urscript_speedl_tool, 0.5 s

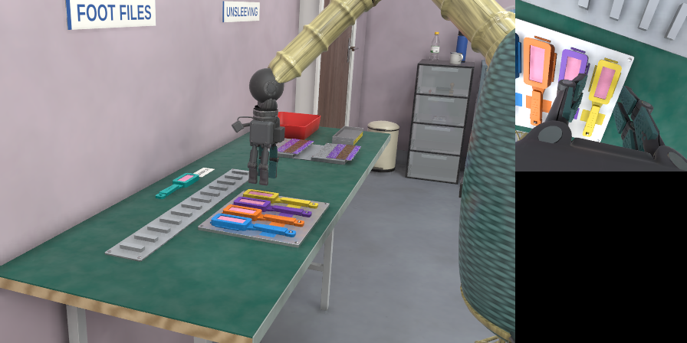R 25 424 1371, -1 100 0, 36 0 93, 55. Camera 503, 1 29 96, 100 -3 0

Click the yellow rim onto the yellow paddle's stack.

speedl(in_tool([-0.092, -0.109, -0.107, 0.01, -0.01, 0.00]), a=5)
rq_move(0)
